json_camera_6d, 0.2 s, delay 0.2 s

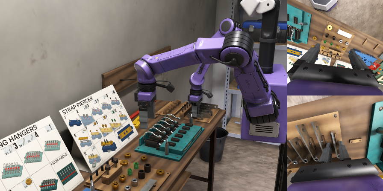R 303 108 1932, 2 95 32, -45 29 -84, 26. L 15 95 1265, 2 95 32, -26 31 -91, 94. Base. Camera 759, -2 -95 -32
{"right": {"position": [0.303, 0.108, 1.932], "rotation": [0.890, 0.132, -0.436, -0.455, 0.293, -0.841], "gripper": 0.026}, "left": {"position": [0.015, 0.095, 1.265], "rotation": [0.964, 0.071, -0.256, -0.265, 0.314, -0.912], "gripper": 0.094}, "base": [0.000, 0.000, 0.000]}

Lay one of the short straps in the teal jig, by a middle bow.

{"right": {"position": [0.303, 0.109, 1.932], "rotation": [0.891, 0.132, -0.435, -0.455, 0.294, -0.841], "gripper": 0.000}, "left": {"position": [0.015, 0.095, 1.265], "rotation": [0.964, 0.071, -0.256, -0.265, 0.314, -0.912], "gripper": 0.094}, "base": [0.000, 0.000, 0.000]}
